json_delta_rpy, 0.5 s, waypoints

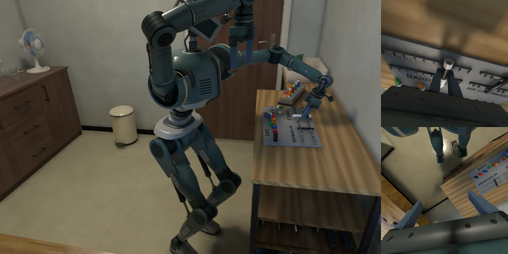R 327 -131 1239, 0 0 -100, 0 100 0, 110. L 439 423 830, -36 -16 -92, 42 -91 0, 16. Base. Camera 751 -1028 1486, -53 72 -45, 82 57 -5

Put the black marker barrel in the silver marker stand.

{"left": {"position": {"x": -4.1, "y": 13.2, "z": 137.1}, "rotation": {"roll": 1.3, "pitch": -2.7, "yaw": 0.0}, "grip": 0.00}}
